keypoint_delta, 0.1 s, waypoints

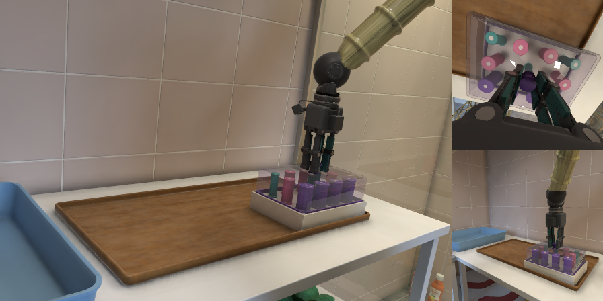R 252 231 1031, -1 100 1, 78 0 63, 27. Camera 372, 2 21 98, 99 -11 0

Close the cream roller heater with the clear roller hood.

R500502500485500488515500512
